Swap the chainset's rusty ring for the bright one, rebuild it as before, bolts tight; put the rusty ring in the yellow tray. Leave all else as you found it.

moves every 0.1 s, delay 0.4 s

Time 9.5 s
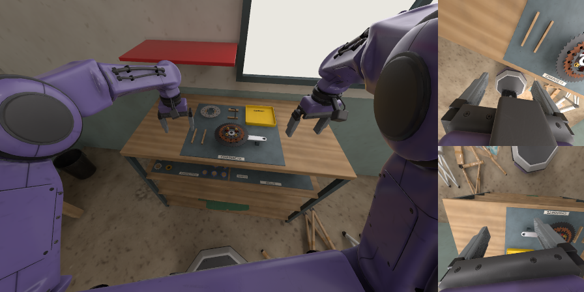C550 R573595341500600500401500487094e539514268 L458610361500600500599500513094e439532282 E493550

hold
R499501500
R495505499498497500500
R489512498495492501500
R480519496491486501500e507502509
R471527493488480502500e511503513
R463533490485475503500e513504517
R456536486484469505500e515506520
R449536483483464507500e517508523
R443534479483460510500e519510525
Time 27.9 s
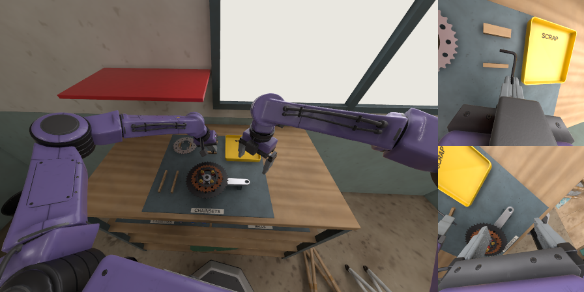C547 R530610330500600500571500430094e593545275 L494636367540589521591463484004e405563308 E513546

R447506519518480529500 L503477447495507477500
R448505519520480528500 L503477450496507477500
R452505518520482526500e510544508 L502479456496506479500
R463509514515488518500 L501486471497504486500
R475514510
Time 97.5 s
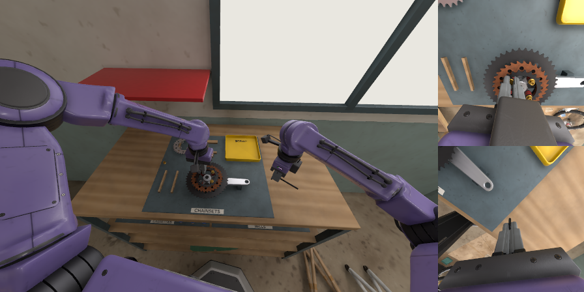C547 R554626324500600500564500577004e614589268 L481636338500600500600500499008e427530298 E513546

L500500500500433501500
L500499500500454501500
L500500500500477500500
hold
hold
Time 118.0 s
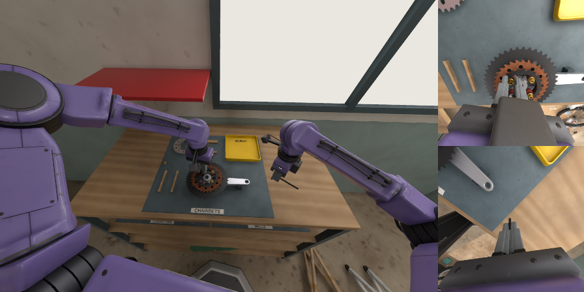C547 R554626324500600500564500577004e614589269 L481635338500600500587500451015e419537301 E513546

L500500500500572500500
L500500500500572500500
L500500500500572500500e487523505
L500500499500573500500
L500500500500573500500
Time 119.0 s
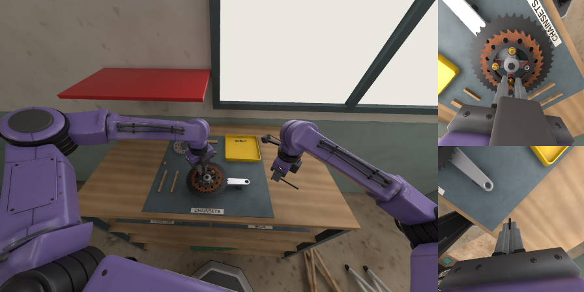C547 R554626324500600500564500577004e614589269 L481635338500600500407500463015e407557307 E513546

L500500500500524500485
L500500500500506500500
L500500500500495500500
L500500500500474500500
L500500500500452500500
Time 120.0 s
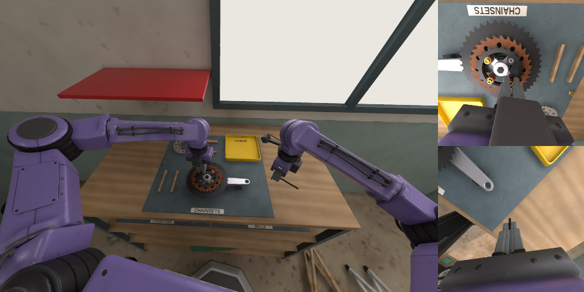C547 R554626324500600500564500577004e614589269 L481635338500600500400500501009e406560308 E513546

L500500500500427500500e509481496
L500500500500427500500
L500500500499428500500
L500500500499428500500e514477494
L500500500499427500500
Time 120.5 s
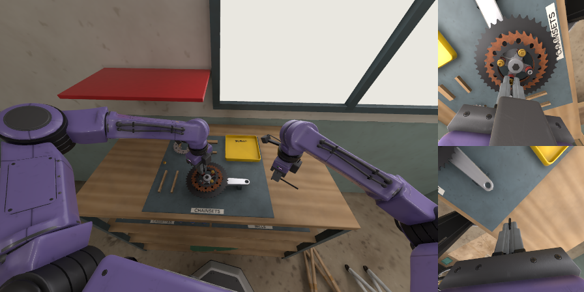C547 R554626324500600500564500577004e614589269 L481635338500600500456501410009e409551306 E513546

L500500500500427500500e517477492
L500500500500427500500
L500500500500428500500e522476490
L500500500500428500500
L500500500500428500500e528476488
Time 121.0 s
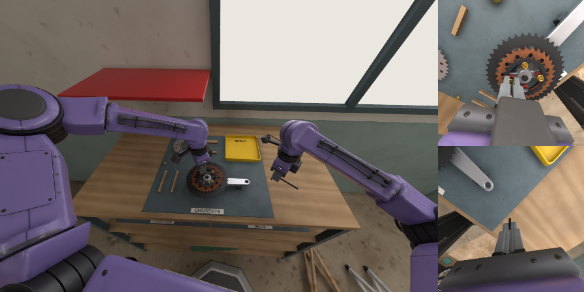C547 R554626324500600500564500577004e614589269 L481635338501600500562500421009e416541303 E513546

L500500500499427500500
L500500500499427500500e531479486
L500500500500427500500
L500499500500428500500e534483484
L500499500500428500500
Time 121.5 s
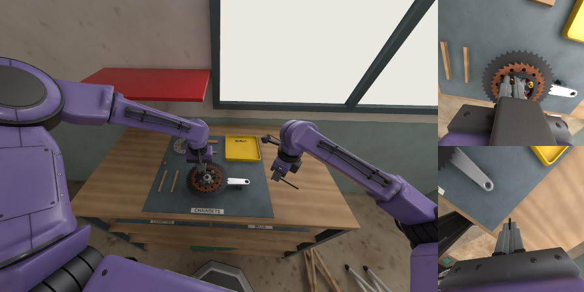C547 R554626324500600500564500577004e614589269 L481635338500600500598500522009e427530298 E513546

L500497500500428500500e533487483
L500496500500432500500
L500497500500453500500
L499499500500476500500
hold
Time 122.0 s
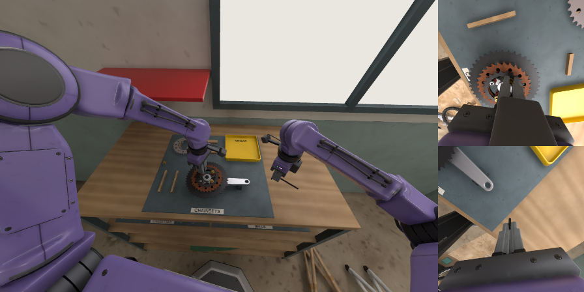C547 R554626324500600500564500577004e614589269 L481634338500600500522500597009e443522290 E513546

L499500500
hold
L500499499
L500494500
L499490500500503500500
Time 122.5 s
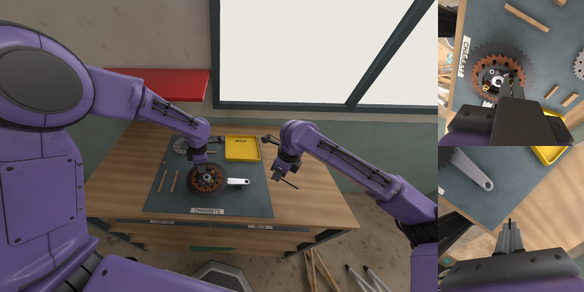C547 R554626324500600500564500577004e614589269 L481634338500600500480500598009e449520287 E513546

L494488503500518500500
L488489506500535500500e470502506
L478492513500550500500e456507512
L469496518500558500500e448514515
L460503523500562500500e444521518
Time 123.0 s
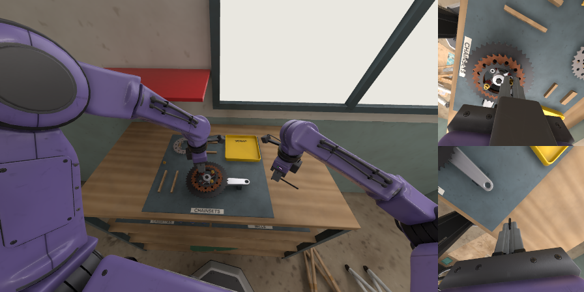C547 R554626324500600500564500577004e614589269 L480631338500600500487500599009e447519286 E513546

L455510525500564500500e443528518
L452516527500564501500e445534517
L451519527501565501500e448538514
L452521527501565500500e452540511
L455522525501564500500e458541508
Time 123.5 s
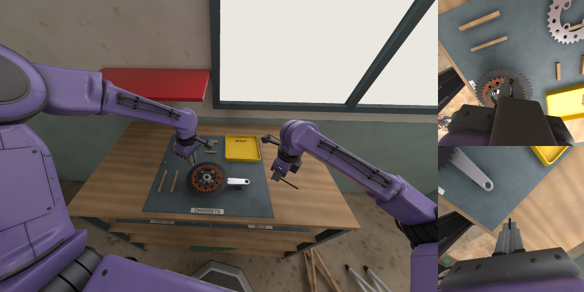C547 R554626324500600500564500577004e614589268 L467630346501600499567500574008e424526293 E513546

L461524521501564500500e465540506
L469524516501560501500e473537505
L480522510500546501500
L490519506500529501500
L497517502500514500500
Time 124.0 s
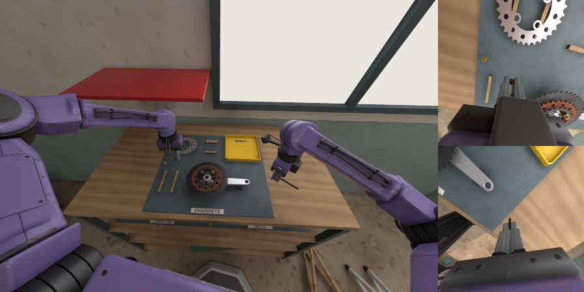C547 R554626324500600500564500577004e614589268 L446639358501600500599499483008e403544298 E513546

L500515500
L500510500
L500506500
L500502500501500500500
L500501500501500500512
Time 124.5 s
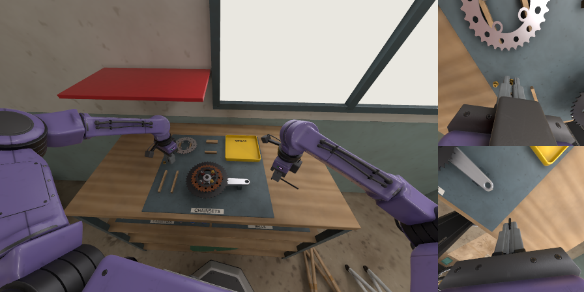C547 R554626324500600500564500577004e614589269 L441648361500600500581500442008e399553300 E513546

hold
hold
hold
hold
hold
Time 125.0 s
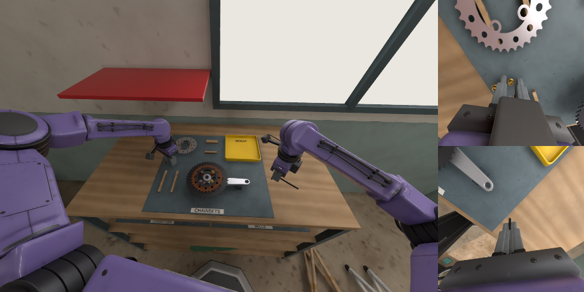C547 R554626324500600500564500577004e614589269 L441650361500600500581500442020e399553301 E513546

L501494499500504500500
L502489499500510500500
L508484497500528500500
L514483494500547500500e493505497
L521483490500560500500e493507498
L525483488500565500495e496506500
L530484486500566500500e501504503
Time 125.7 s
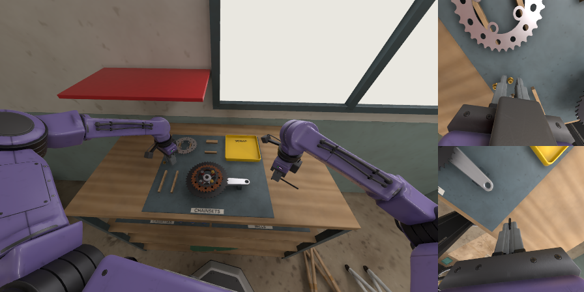C547 R554626324500600500564500577004e614589269 L442647360500600500573500432021e399552300 E513546

L534483485500566500500e504503505
L537484483500566500500e508502507
L540484483500566500500e510501508
L541485482500565500500e512502510
L542485481500565500500e514502511
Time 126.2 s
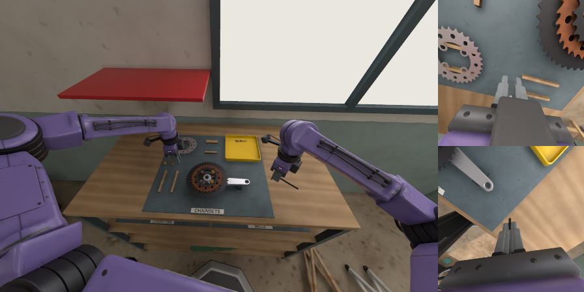C547 R554626324500600500564500577004e614589269 L453639355500600500484500401016e397555300 E513546

L541488481500566500500e516503512
L541491481500566500500e517503512
L539494482500566500500e518507513
L537496484500566500500e517509513
L533499486500566500500e516512513
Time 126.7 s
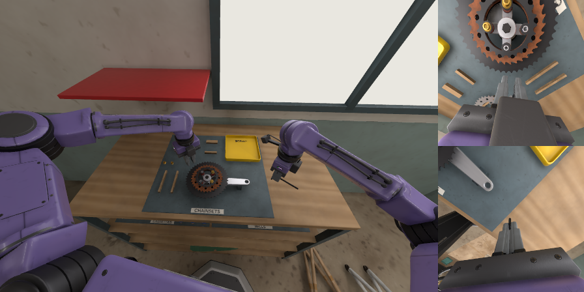C547 R554626324500600500564500577004e614589269 L471633347500600500408500462016e403555304 E513546

L529500487500565499500e515513512
L524503489500565499500e513516511
L519506491499562500500e509517509
L512510495500544500500
L505512498500523500500
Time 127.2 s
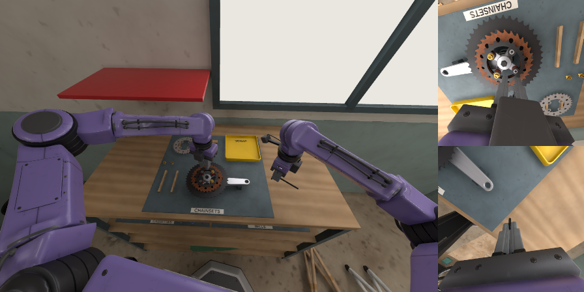C547 R554626324500600500564500577004e614589269 L487631340500600500419499559016e411559310 E513546

L501510499
L500506500
L500503500
L500501500500499500484
hold
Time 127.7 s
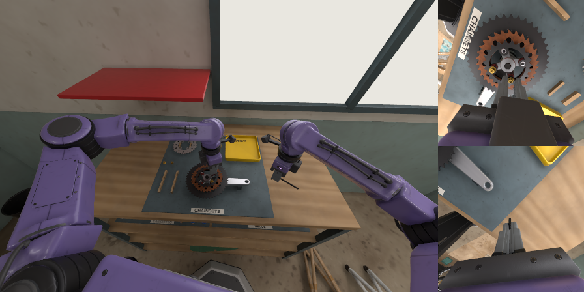C547 R554626324500600500564500577004e614589268 L492634338500600500466500594016e414564313 E513546

hold
hold
hold
hold
L500500500500476500500
L500500500500452500500e502488498
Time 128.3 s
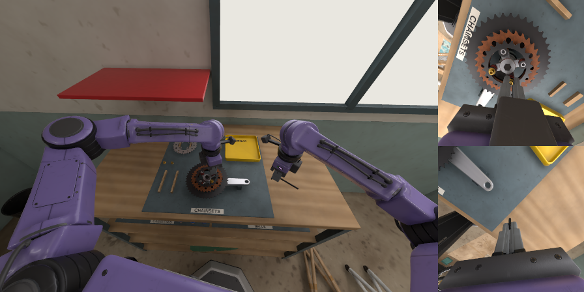C547 R554626324500600500564500577004e614589269 L492636338500600500466500594008e414565313 E513546

L500500500500436500500
L500500500500432500500
L500500500500431500500e506480496
L500500500500430500500
L500500500500430500500e507481495
L500500500500430500500
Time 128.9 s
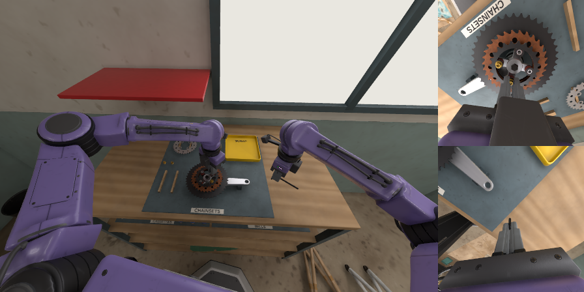C547 R554626324500600500564500577004e614589269 L493636338500600500415500553008e415560312 E513546

L500500500500431500500
L500500500500431500500e512477493
L500500500500430500500
L500500500500430500500e515478492
L500500500500430500500
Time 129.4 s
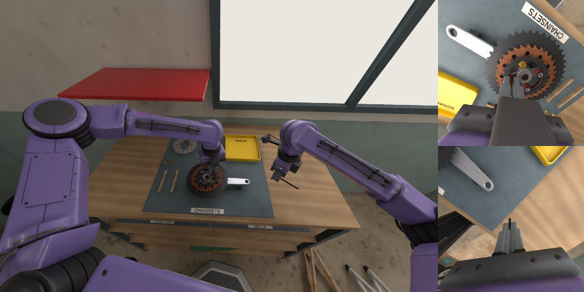C547 R554626324500600500564500577004e614589269 L493635338500600500413500450008e419550310 E513546

L500500500500431500500
L500500500499431500500e521477489
L500500500499431500500
L500500500500430500500e524479487
L500500500500430501500
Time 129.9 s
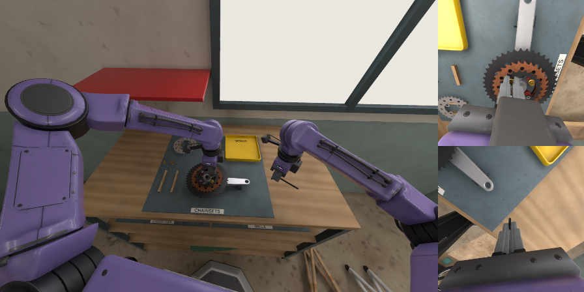C547 R554626324500600500564500577004e614589269 L493635338501600500503500400008e426539306 E513546

L500500500500430501500
L500500500500431500500
L500500500500431500500e530484483
L500500500500431500500
L500500500500431500500
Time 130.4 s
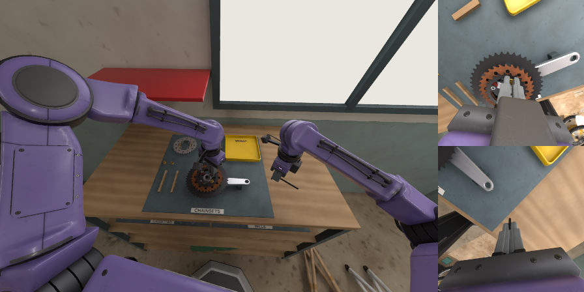C547 R554626324500600500564500577004e614589269 L493635338500600500590500456008e438530299 E513546

L500500500500431501500e532490482
L500500500500431501500
L500500500500435501500
L500500500500454500500
hold
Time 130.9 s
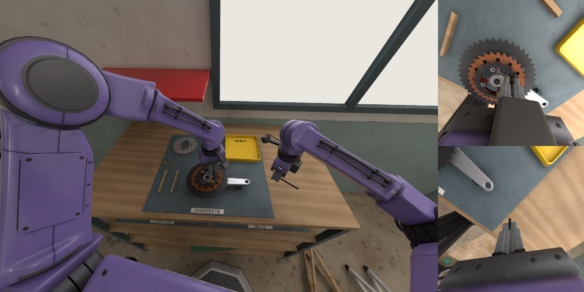C547 R554626324500600500564500577004e614589269 L493635338501600500582500558008e452524291 E513546

hold
hold
hold
L500500500500524500510
L500500500500547500507e477503512
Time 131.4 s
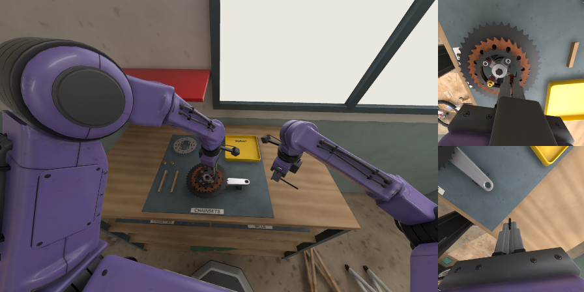C547 R554626324500600500564500577004e614589269 L493636338500600500533500594008e460522287 E513546

L500500500500564500500
L499500500500568500500
L499500500501569500500e467509518
L500500499500569500500
L501500500500569500500
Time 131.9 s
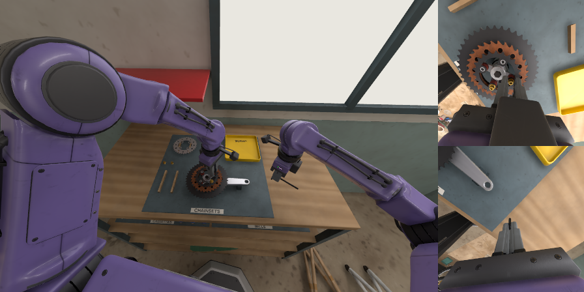C547 R554626324500600500564500577004e614589269 L492635338500600500571500571015e454523290 E513546

L500500501500568500500
L500500501500568500500e469519517
L500500500500568500500
L500500500500569500500
L500500500500569500500e474523515
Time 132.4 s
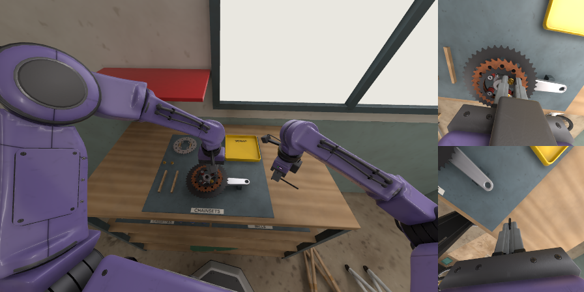C547 R554626324500600500564500577004e614589269 L493635338500600500596500471015e440528298 E513546

L500500500500569500500
L499500500500568500500
L500500500500568500500e480524511
L500500500500568500500
L500500500500569500500
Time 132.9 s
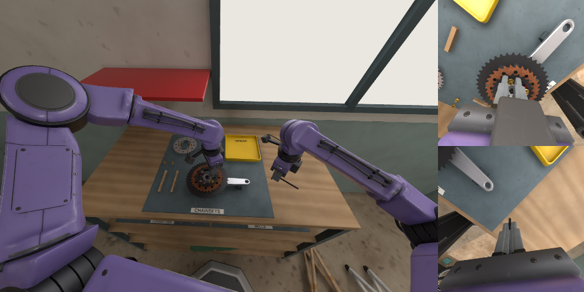C547 R554626324500600500564500577004e614589269 L493635338500600500521500402015e428538305 E513546

L500500500500569500500e485523507
L500500500500569500500
L500500500500569500500
L500500500500569500500e489521505
L500500499500569499500
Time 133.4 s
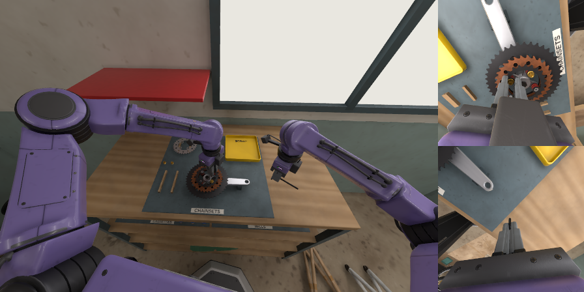C547 R554626324500600500564500577004e614589268 L493636338500600500432500426015e422547309 E513546

L500500499500569499500e489523504
L500500500500568500500
L500500500500568500500
L500500500500565500500e495519503
L500500500500545500500
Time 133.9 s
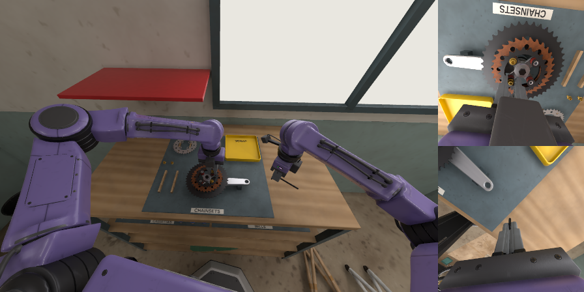C547 R554626324500600500564500577004e614589269 L492635338500600500403500524015e417556311 E513546

L500500500500523500485
L500500500500506500500
L500500500500495500500
L500500500500474500500
L500500500500452500500e503487498
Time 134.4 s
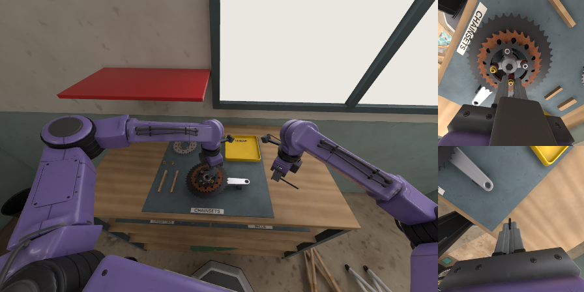C547 R554626324500600500564500577004e614589269 L492635338500600500461500592009e414565313 E513546

L500500500500436500500
L500500500500430500500e506482497
L500500500500428500500
L500500500500427500500
L500500500500427500500e509478495
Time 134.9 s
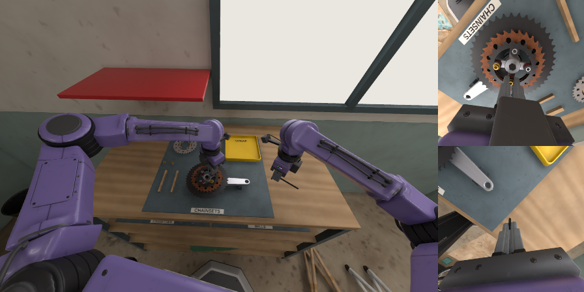C547 R554626324500600500564500577004e614589269 L493635338500600500423500564008e415561312 E513546

L500500500500427500500
L500500500500427500500e512478494
L500500500500427501500
L500500500500428501500e515477492
L500500500500428500500
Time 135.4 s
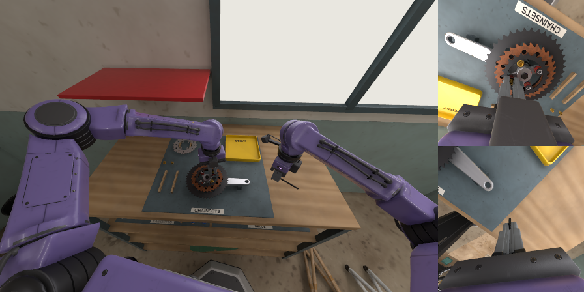C547 R554626324500600500564500577004e614589269 L493635338501600500409501459008e418552310 E513546

L500500500500428500500
L500500500500427500500e521475488
L500500500499427500500
L500500500499427500500
L500500499500428500500e527477484
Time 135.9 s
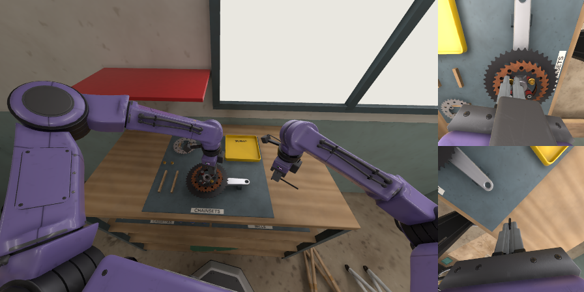C547 R554626324500600500564500577004e614589269 L493635338500600500498500400008e426541306 E513546

L500500499500428500500
L500500499500428500500
L500500499500427500500
L500500499500428501500e533485482
L500500499499428501500
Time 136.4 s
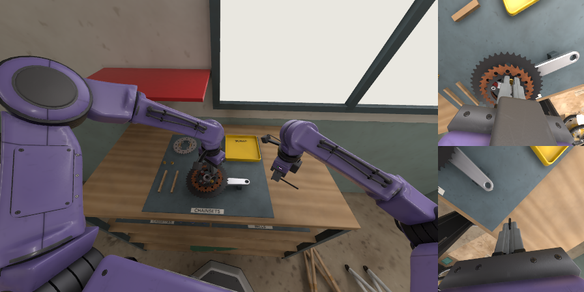C547 R554626324500600500564500577004e614589269 L493635338501600500589500455008e437530300 E513546

L500500499499428500500
L500500499500427500500
L500500499500428501500
L500500499500432501500e530497482
L500500500500453501500
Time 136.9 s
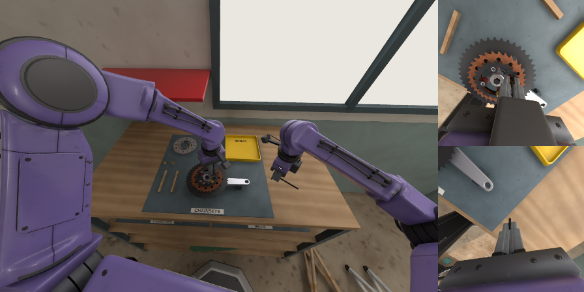C547 R554626324500600500564500577004e614589268 L492635338500600500579500561008e451524291 E513546

L500500500500476500500
hold
hold
hold
L500500500500525500510
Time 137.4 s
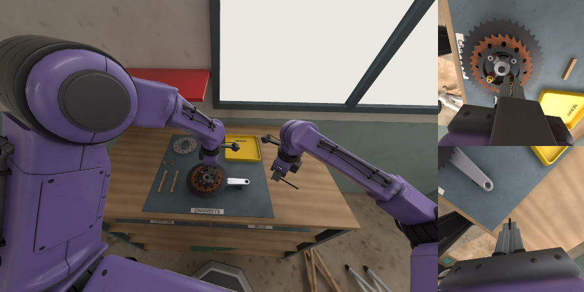C547 R554626324500600500564500577004e614589269 L492635338500600500505500600008e462522285 E513546

L500500500500549500507
L500500500500565500500
L499500500500569500500e468504518
L500500500500570500500
L500500500500570500500
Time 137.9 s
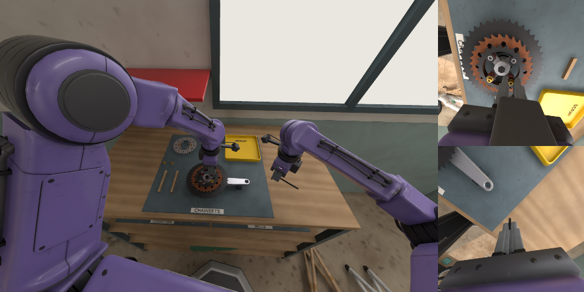C547 R554626324500600500564500577004e614589269 L492635338500600500529500596015e459522287 E513546

L500500500500570500500e467512519
L500500500500569500500
L500500500500569500500
L500500500500569500500e469519517
L500499500500570500500
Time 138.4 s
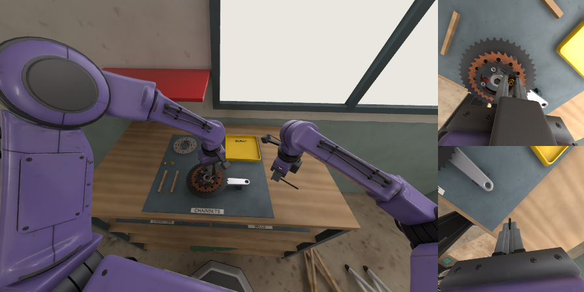C547 R554626324500600500564500577004e614589269 L492635338500600500598500520015e446525295 E513546

L500500500500570500500
L500500500500570500500e474523515
L500500500500569500500
L500500500500569500500
L500500500500569500500e480525511
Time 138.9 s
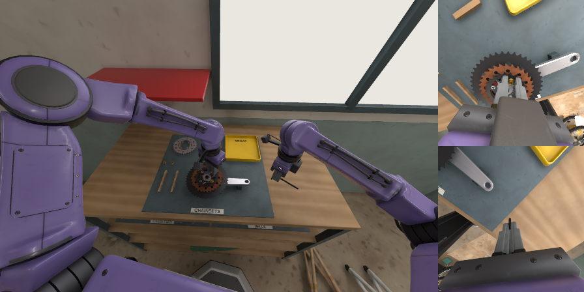C547 R554626324500600500564500577004e614589269 L492635338500600500563500423015e432534302 E513546

L500500500500570500500
L500500500500570500500
L500500500500570500500e485524508
L500500500500570500500
L500500500500570500500
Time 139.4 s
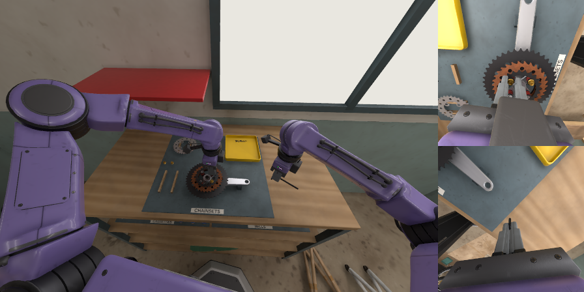C547 R554626324500600500564500577004e614589269 L493635338500600500462500408015e423545308 E513546

L500500500500570500500e488522505
L500500500500569500500
L500500500500569500500
L500500500500570500500e492522504
L500500500500566500500
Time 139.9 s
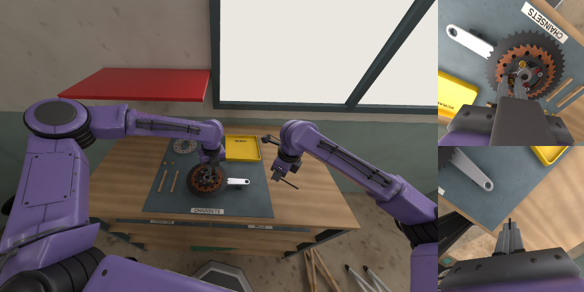C547 R554626324500600500564500577004e614589269 L493635338500600500400500491015e417555311 E513546

L499500499500546500500
L500500500500523500485
L500500500500506500500
L500500500500495500500
L500500500500474499500
